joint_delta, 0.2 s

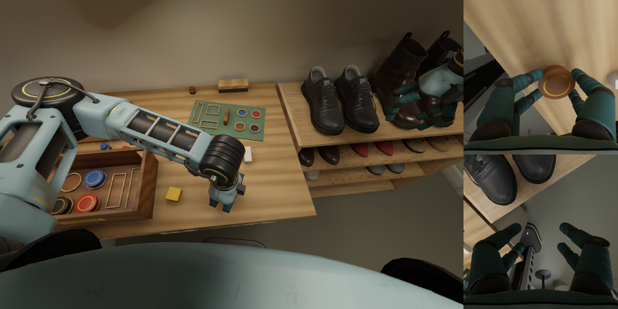R joints 84 72 -72 91 -92 102 -52, 474 -420 995, 0 0 -100, -33 -95 0, 57, tips 19 -37 130, 19 36 131, -19 36 131, -19 -36 131. L joints 81 26 -101 130 -106 84 88, 269 32 849, -1 0 -100, 95 -31 0, 41, tips 19 53 130, 19 -4 128, -19 -4 128, -19 54 131. Torso joints 667. Base. Camera 120 4 1351, 50 4 -87, 8 -100 0

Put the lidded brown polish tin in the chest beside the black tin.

Rt500499500i500500500m500500500r500499500 L505503507506509505500485t499489501i500510494m500510494r500489501
